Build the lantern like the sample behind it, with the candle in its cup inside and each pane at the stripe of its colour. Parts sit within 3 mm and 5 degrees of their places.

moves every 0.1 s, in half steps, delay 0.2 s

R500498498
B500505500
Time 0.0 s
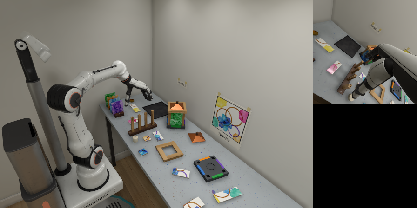C530 R471658535501600500579499561136t521485675i530648677m506649678r482650673l460647646e415588412

B500517500
B500528500
B500529500
B500518500
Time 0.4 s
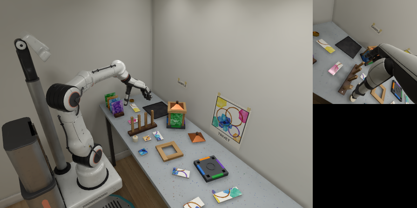C530 R468658538500600501579499561136t521485675i530648677m506649678r482650673l460647646e413588415

hold
R505498493
hold
hold
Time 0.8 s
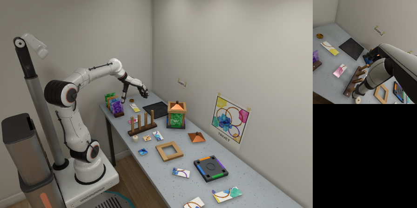C530 R464658544501600500579499561136t521485675i530648677m506649678r482650673l460647646e408588422

hold
hold
hold
hold
Ri498500500m500488500r500497501
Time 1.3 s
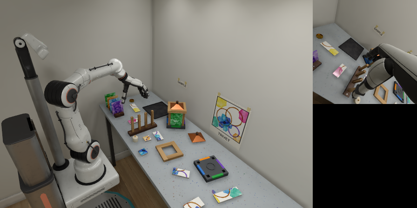C530 R464658544501600500579499561136t521485675i530648677m506649678r482650673l460647646e408588421

Ri496500500m500457491r500465500l501486506
Ri493500499m501426462r501423476l505444506
Ri494500499m503431441r503418439l510413476
Rm505461441r504449424l508429440
Rm503488466r502485449l504467438
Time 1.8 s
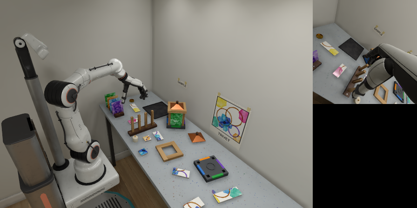C530 R464658544500600500579499561119t521485675i526648677m504601666r482608670l462625654e408588421

Rm500498488r501499480l501497464
Rm500500496l501501492
Rr500500498l501500497
Rl501500497
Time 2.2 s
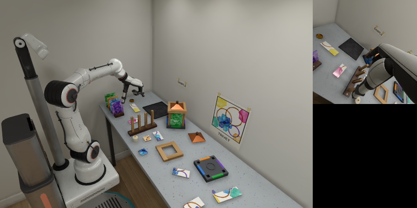C530 R464658544501600500579499561100t521484675i522648676m509562608r486557596l469554589e408588421

Rl501500497
R500500502t500503501i499490502l500501498
R496510522500496500500t500508501i499484502
R492520545500494500500t500511501i500482501
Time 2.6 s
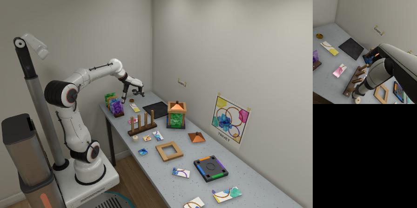C530 R464658544501600500579499561100t521484675i522648676m509562606r486557594l470554586e408588421

R488530567500492500500t500511500i500487500
R486536581502488500500t500512500i500488500
R485540587502486500500t500513500i500486500
R485540589502488498500t500513500i500487500
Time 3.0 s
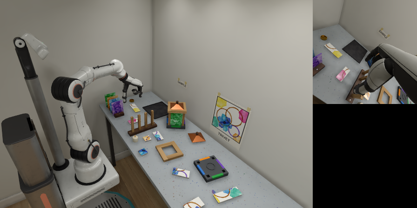C530 R462663556500600500576500565076t522497676i521627678m509562605r486557594l470555585e411588429

R484540591504488499500t500512500i500488500
R484542593504486501500t500512500i500495500
R484540591504486501500t500511500i500496500
R484540591504486499500t500499500i500499500
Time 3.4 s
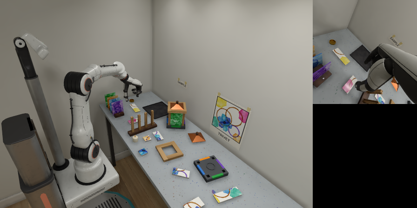C530 R458673576501600499569500572052t522513677i521610678m509562605r486557594l470555585e415588447

R485538589504488499500t500507500i501489499m500499498r500500499l501500498
R484540591504488501500t500501500i500499500m500499500r500500501l501500500
R484540591504488501500t500505500
R484540591504486499500t500503500r500500501l500500501
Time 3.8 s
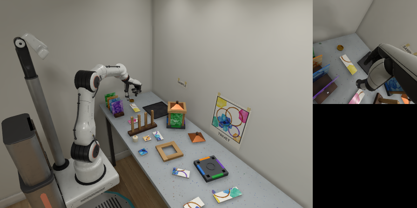C530 R455682596501600499561500579041t522521677i522604677m509562604r486557593l470555584e418594466

R484538591504486499500
R484538591504488501500
R484540593504488501500
R482540590504486499500
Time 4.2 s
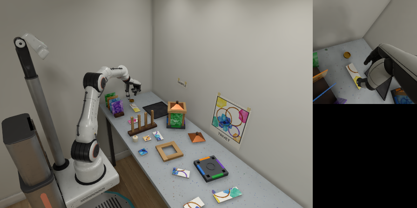C530 R451691617501600499553500585039t522525677i521608678m509561605r486557594l470555585e420603484

R485542589506486499500
R485546587506488499500
R487550573504490501500
R490550557504490501500
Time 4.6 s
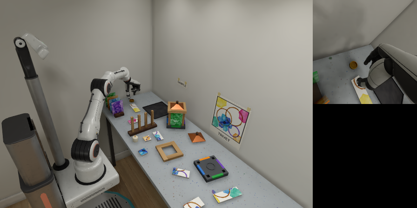C530 R447702637501600500544500590038t522525677i521608678m509561605r486557594l470555585e422619501

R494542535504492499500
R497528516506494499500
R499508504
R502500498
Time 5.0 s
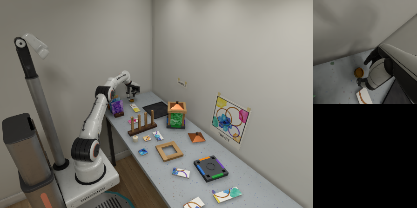C530 R445712648502600500538499592038t522525677i521608678m509561605r486557594l470555585e423636512

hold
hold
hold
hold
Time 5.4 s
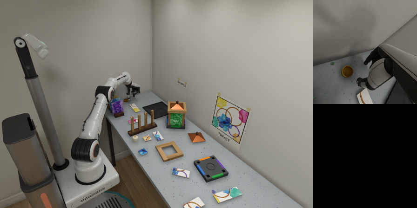C530 R445713648501600502538498593038t522525677i521608678m509561605r486557594l470555585e423636512

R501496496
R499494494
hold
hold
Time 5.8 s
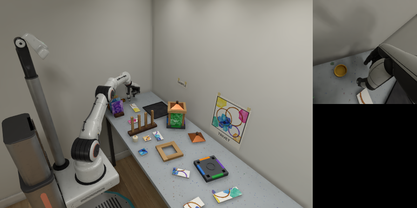C530 R446713648501600502538498593038t522525677i521608678m509561605r486557594l470555585e423636512

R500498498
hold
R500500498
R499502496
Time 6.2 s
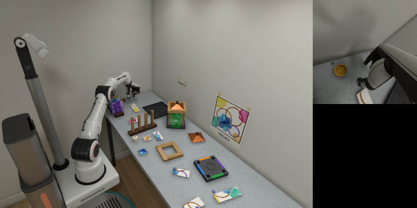C530 R446713648501600502538498593038t522525677i521608678m509561605r486557594l470555585e423635512

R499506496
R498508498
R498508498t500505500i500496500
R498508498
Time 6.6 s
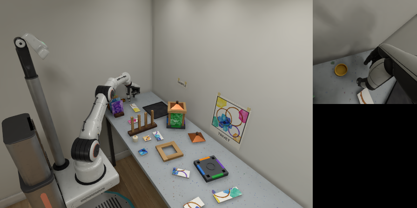C530 R445714648501600502538498593038t522525677i521608678m509561605r486557594l470555585e423635512

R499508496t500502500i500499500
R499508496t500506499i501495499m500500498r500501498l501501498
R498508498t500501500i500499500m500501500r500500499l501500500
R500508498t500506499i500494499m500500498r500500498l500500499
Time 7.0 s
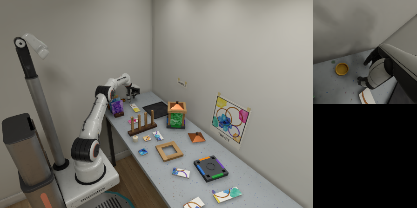C530 R445717648501600502538498593033t522529677i522605678m509561605r486557594l470555585e423636512

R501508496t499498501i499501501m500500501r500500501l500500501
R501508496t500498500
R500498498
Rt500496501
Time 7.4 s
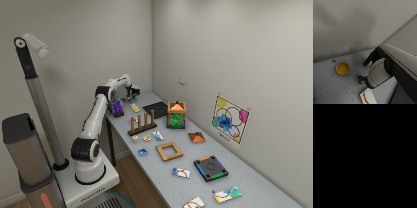C530 R445718648501600502537497593027t522533676i521602678m509561604r486557593l470556584e423636512

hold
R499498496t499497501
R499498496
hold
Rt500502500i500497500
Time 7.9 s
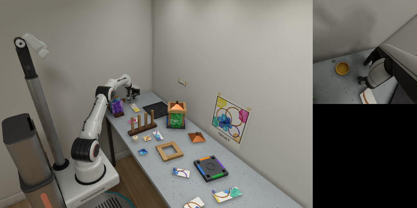C530 R445718648501600502538498593031t522530677i521603678m509561605r486557594l470556585e423636513

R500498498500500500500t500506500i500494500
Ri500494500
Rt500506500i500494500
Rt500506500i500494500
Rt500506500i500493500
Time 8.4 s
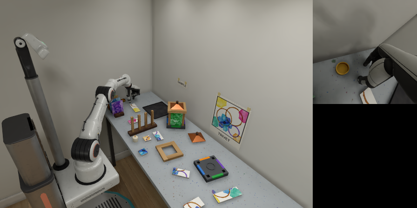C530 R445718648501600502538498593025t521533677i521599678m509561605r486557594l470556585e423636513

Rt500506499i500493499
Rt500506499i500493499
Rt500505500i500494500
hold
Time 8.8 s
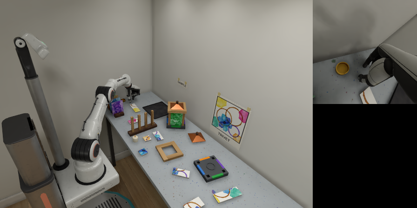C530 R445718648501600502538498593015t521540677i522591678m509561605r486557594l470556585e423636513

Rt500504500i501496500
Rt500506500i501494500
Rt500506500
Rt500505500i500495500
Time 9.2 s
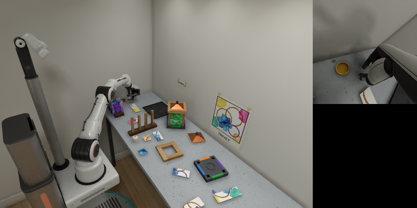C530 R445718648501600502538498593008t522544677i522585678m509561605r486557594l470556585e423636513

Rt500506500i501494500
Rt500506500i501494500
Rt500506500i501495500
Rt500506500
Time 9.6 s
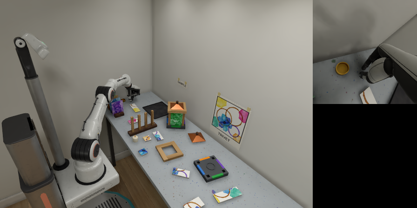C530 R445718648501600502538498593000t522551677i523579679m509561605r486557594l470556585e423636513

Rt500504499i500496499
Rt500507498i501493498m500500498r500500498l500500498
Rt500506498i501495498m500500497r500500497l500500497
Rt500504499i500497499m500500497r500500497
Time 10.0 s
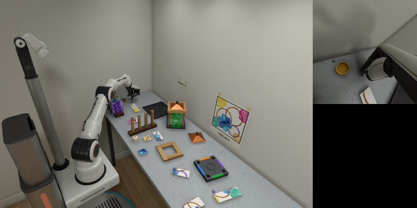C530 R445718648501600502538498593000t522556678i524575679m509561605r486557594l470556585e423636513

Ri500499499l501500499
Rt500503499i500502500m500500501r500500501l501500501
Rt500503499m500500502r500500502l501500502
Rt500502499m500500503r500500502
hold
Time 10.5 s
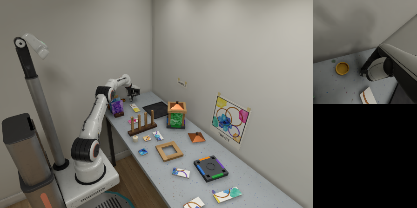C530 R445718648501600502538498593000t521555677i524572678m509561603r486557592l470556583e423636513

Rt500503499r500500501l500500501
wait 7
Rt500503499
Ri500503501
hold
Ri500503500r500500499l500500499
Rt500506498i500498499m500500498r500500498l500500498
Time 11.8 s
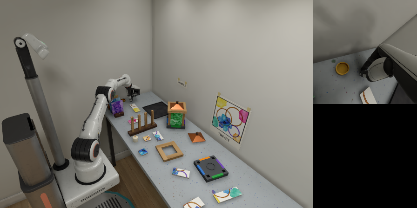C530 R445718648501600502538498593000t521555677i524573678m509562605r486557594l470556584e423636513

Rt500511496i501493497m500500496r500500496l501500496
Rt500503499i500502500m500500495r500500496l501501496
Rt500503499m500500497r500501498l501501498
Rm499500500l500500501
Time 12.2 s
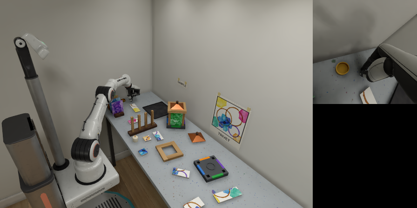C530 R445718648501600502538498593000t521555677i525571678m509562602r486557591l470556582e423636513

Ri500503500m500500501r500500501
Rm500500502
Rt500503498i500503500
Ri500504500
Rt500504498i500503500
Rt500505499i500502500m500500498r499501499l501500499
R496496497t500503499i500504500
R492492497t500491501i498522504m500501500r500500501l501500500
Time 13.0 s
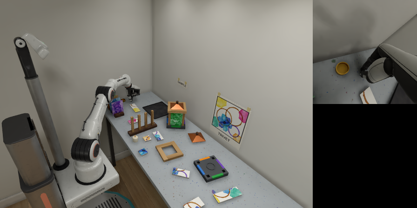C530 R445718648501600502538498593000t521554676i525571678m509562602r486557590l470556582e423636513

R486488498t500474501i497531503m500500504r500500503l500500503
R482486497500498500500t500469500i497538500m500500505
R480484497i498523497r500500503
R478480498500498500500t500490499i499512497l500499501
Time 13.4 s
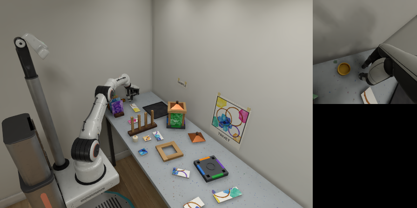C530 R443717648501600502537498593018t521538677i523593682m509562603r486558592l470556583e422636512

R474478499500496500500t500498500i499503499
R470476499500496500500
R468476496500496500500t500501500i500499500l501500500
R468476496500496500500t500501500
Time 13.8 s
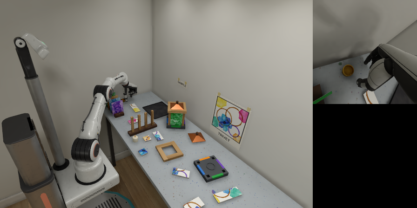C530 R438713648501600502535498594042t521522676i521610678m509562605r486557594l469555584e420634512

R468478496500496500500t500501500
R470480499t500501500i500499500
R472486499500498500500
R474494498500498500500t500501500i500499500
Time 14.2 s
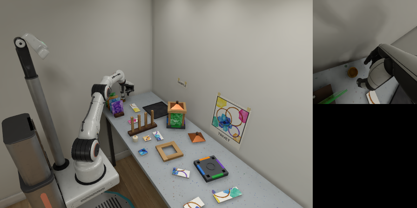C530 R431709648502600502532498595041t521523676i522610678m509562605r486557594l470555584e417632511

R478500496500498500500i500499500
R484504497502498500500
R488510498502498500500
R494510497500498500500
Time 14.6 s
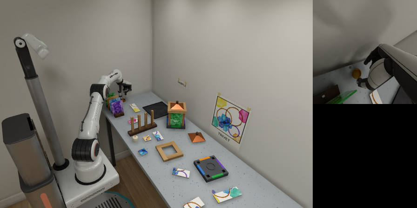C530 R426708648502600502531498595040t521524676i522609678m509562605r486557594l470555584e415632511

R498510498
R498506498
R498502498
hold
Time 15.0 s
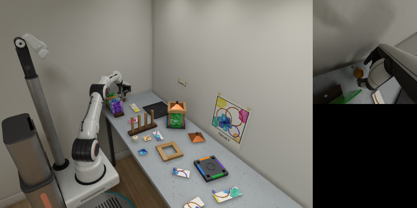C530 R425711648502600502530498595040t521524676i522608678m509562605r486557594l470555584e415632511

R501498496
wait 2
R500498498
R500502498
R500508498
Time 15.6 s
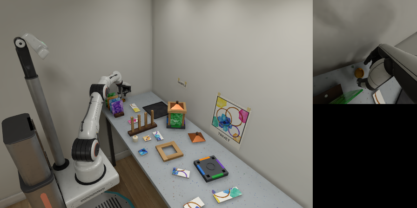C530 R425712648502600502530498595040t521524676i522608678m509562605r486557594l470555584e415632511

R498508498
R498508498t500505500i500495500
R500508498
R500508498t500501500i500498500
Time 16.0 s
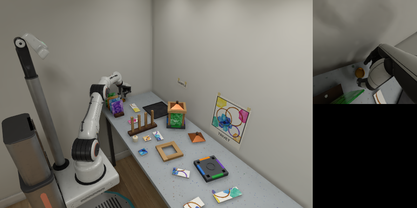C530 R425713648502600502530498595040t521524676i522608678m509562605r486557594l470555584e415633511

R500508498t500505499i500494499m500500499r500500499l500500499
R501508496t500501500i500498500m499500500r500499500l500501500
R501508496t500505499i500494499m500500499r500500499l500500499
R500506498502498500500t500499500i499502500m500500501r500500501l500500501
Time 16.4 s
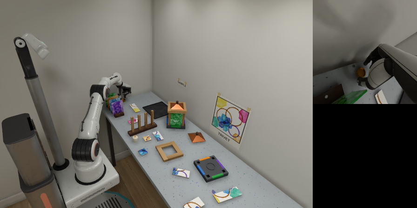C530 R425716648502600502530498595033t521528676i522604678m509562605r486557594l470555584e415633512

R498508498
R498508498t500498501
R498508498
R501498496
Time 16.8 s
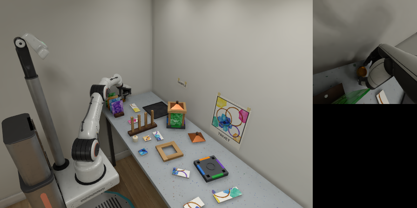C530 R425718648501600503529497596030t521530676i521603678m509562605r486557594l469555585e415633512

R501498496
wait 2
Rt501500500
hold
Rt500503500i500498500
Rt500505500i500496500
Ri500496500
Rt500505500i500495500
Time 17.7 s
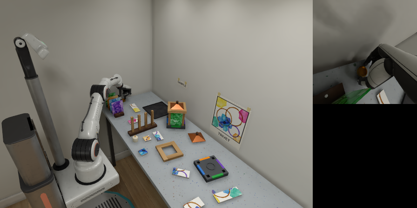C530 R425718648501600502529497596031t521530677i521603678m509562606r486557594l469555585e415634512

Rt500504500i500495500
Rt500504500i500495500
Rt500502499i500498499
Rt501508498i501493498m500500497r500500497l501500497
Rt501513497i501489497m500499495r500500496l501501496
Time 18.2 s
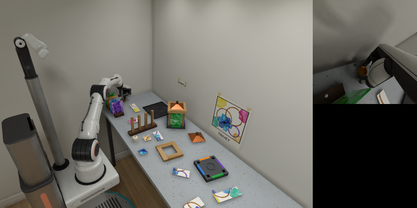C530 R425718648501600502529497596024t521535677i521598678m509562606r486557594l469555585e415634512

Rt501514497i501488497r500500496
Rm500500495r500500496l501501496
Rm500500495r500500496
Rr500500496l501501497
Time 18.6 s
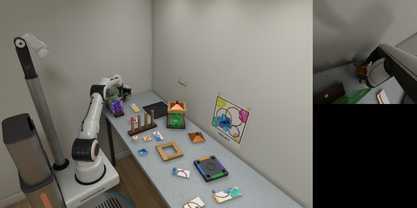C530 R425718648501600502529497596022t521536676i521597677m509561601r486557590l470556581e415634512

Rm500500496r500501496l500501497
Ri502488498m500500496r500501496l500501497
hold
Rm500501496r499501496l500501497
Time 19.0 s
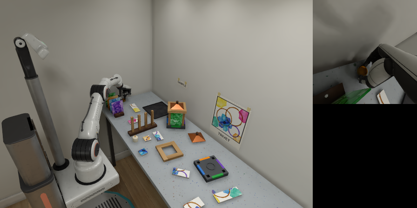C530 R425718648501600502529497596022t522536676i521597677m509561595r486558585l470558577e415634512

R498496498
R498478498
R500454498m500502498r500502498l500501499
R508424489
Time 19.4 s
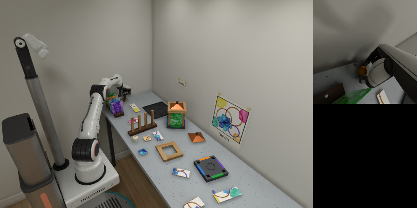C530 R425718648501600502529497596022t522536676i522597678m509562591r486558581l469559573e415634512

R516408478
R529404460
R543418442498500502500
R555432430
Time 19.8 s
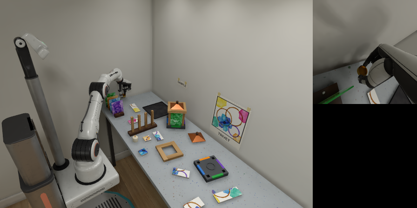C530 R427702645501600503529496596023t522536676i522597678m509564589r486560580l469560573e416628508

R558444425
R563452420
R563460418
R565466416
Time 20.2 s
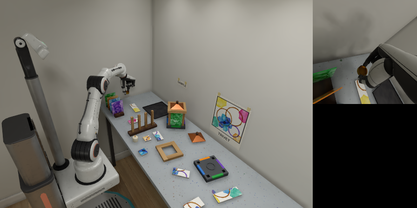C530 R439688630501600503529497596023t522536676i522597678m509564589r486560580l469560573e419612495

R565468416
R568472414
R568474414
R568478412496502501500
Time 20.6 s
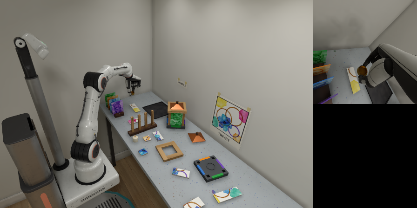C530 R453681613501600503529497596023t522536676i522597678m509564589r486560580l469560573e423601480

R566478414
R568480412
R568482412
R568486412
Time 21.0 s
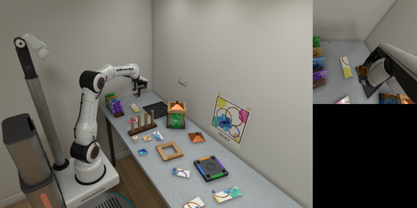C530 R467676594500600502530498595023t522536676i522597678m509564589r486560580l469560573e424594466

R570488413
R570490413
R568492412498500502500
R570494411
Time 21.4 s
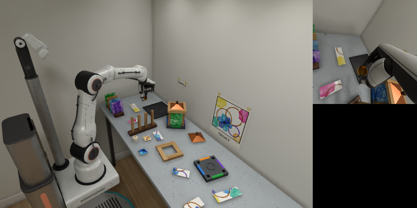C530 R482673575500600502530498595023t522536676i522597678m509564589r486560580l469560573e424591455

R570498411
R570500411
R568504412
R568506414
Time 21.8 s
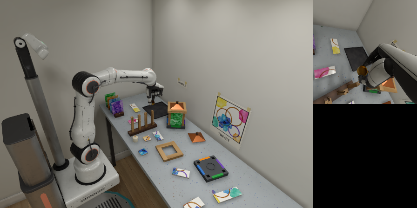C530 R497673556500600502530498595023t522536676i522597678m509564589r486560580l469560573e424589448

R568508414
R568510414498500502500
R568514412
R565516416
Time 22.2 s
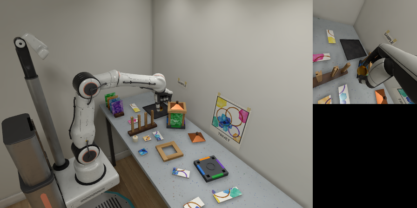C530 R512674538500600502530498595023t522536676i522597678m509564589r486560580l469560573e425589444

R565518416
R565520416
R567524416
R565524416
